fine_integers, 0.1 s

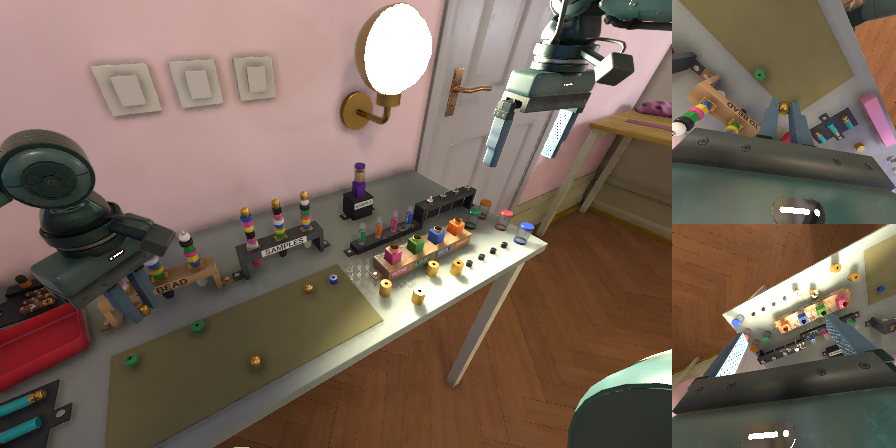R 439 -444 1032, 0 0 -100, 0 100 0, 110. L 428 160 887, 1 -1 -100, -76 65 -1, 15. Base. Camera 113 -26 1209, 77 -24 -59, -30 -96 0
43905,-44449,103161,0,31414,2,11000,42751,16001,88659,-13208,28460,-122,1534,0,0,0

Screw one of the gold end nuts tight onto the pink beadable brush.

43904,-44454,103152,-3,31414,0,11000,45169,17657,90665,-15568,27233,-122,41,-3,8,0
